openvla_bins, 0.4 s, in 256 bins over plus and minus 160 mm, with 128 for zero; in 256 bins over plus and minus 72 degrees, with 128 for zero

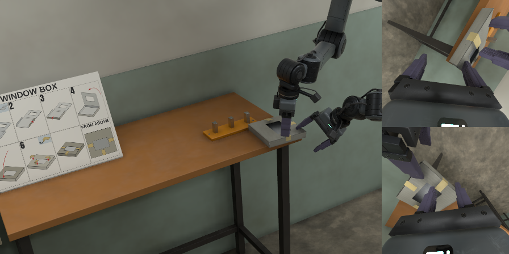R 314 5 1824, 1 86 51, -21 50 -84, 46. L 401 34 1872, -57 45 68, -62 -78 -1, 87. Base. Camera 1709, -9 -89 -45

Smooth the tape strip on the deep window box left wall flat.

127 132 122 128 81 106 126 128 128 128 128 128 128 233 128 128 128
